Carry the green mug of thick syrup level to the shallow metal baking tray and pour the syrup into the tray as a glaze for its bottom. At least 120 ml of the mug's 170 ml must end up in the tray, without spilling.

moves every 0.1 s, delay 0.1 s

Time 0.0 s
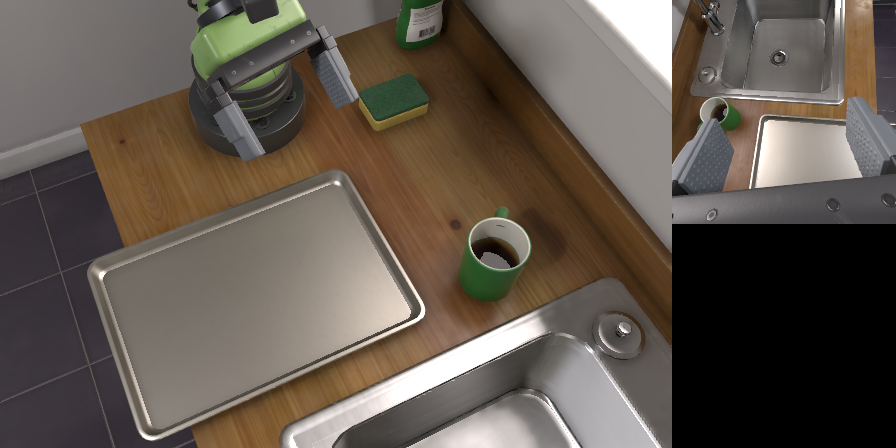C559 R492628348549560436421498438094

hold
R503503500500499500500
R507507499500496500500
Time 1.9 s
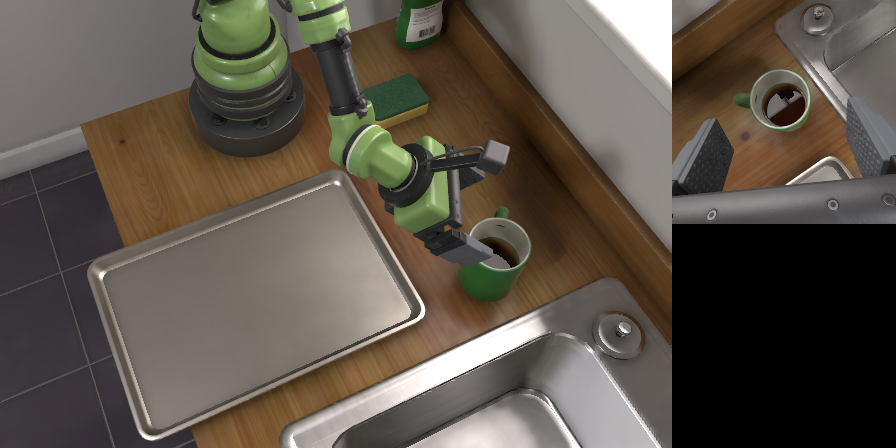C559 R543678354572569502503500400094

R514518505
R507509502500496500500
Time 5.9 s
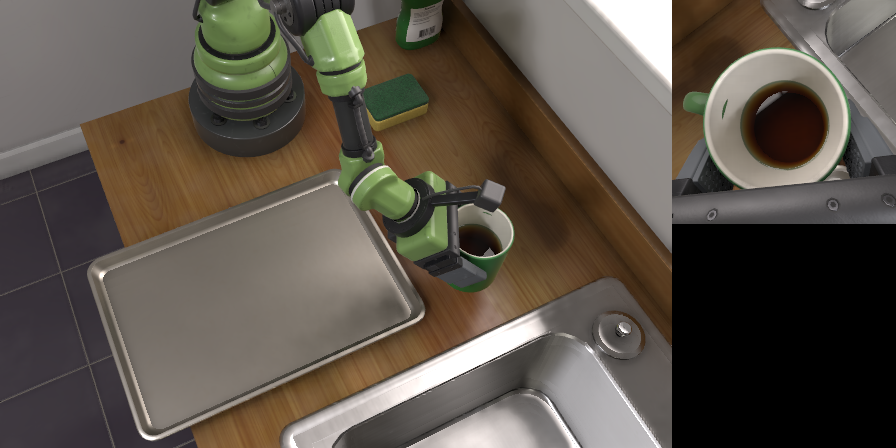C559 R537690352570570490487500401079

R447496494500520500500
R444498496500520500500
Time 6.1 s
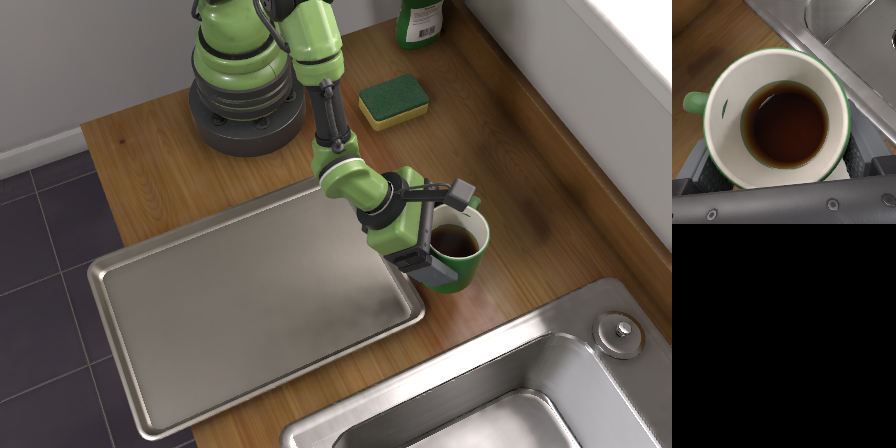C559 R530689351570570485479500402079

R444499499500521500500
R445499502500520500500
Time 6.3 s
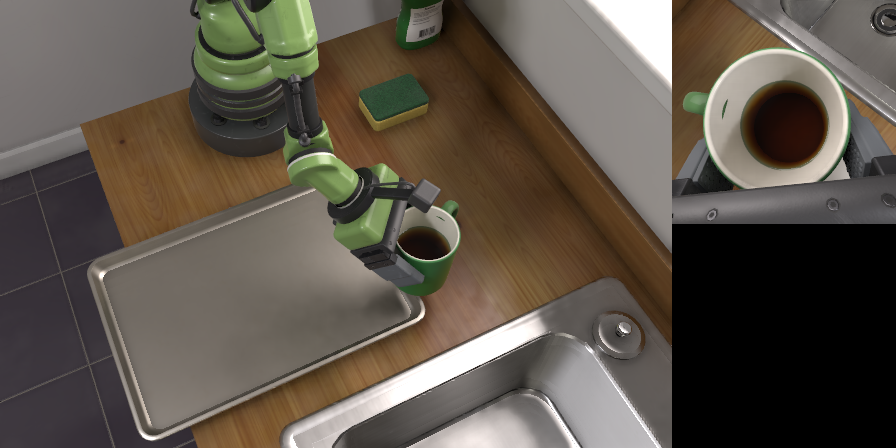C559 R519689351567570474464500407079

R452500503500518500500
R460500504500515500500
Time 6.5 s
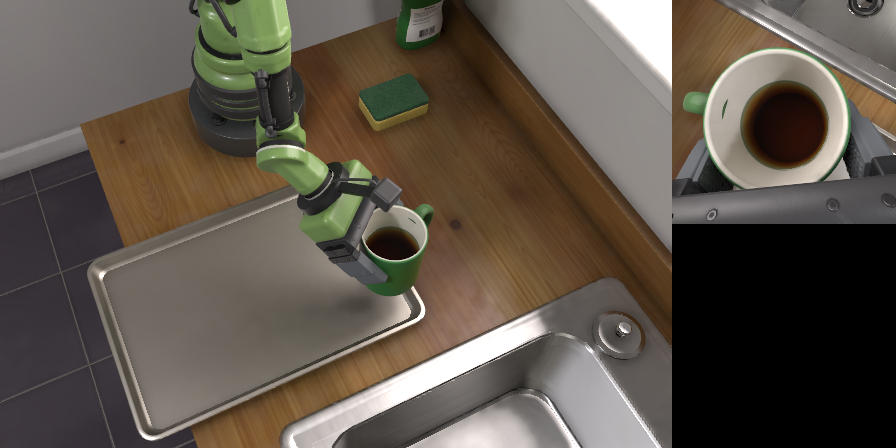C559 R512689351564570469457500410079

R471500504500511500500
R480500503500508500500
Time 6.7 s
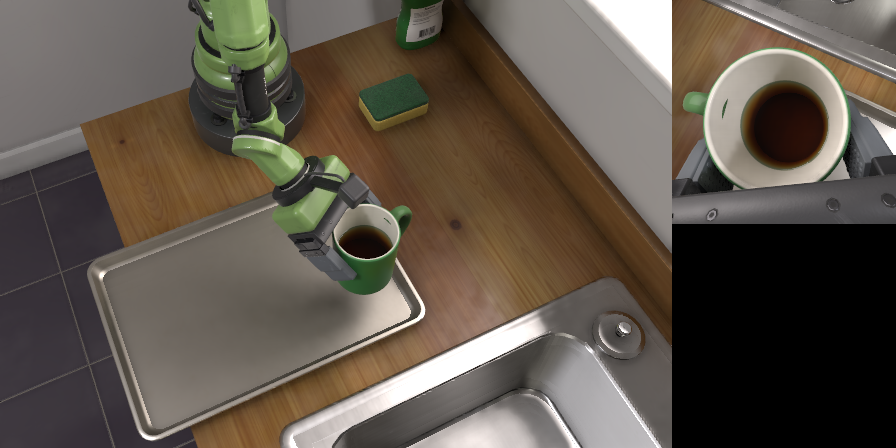C559 R505689352561570463448500415079

hold
R495499501
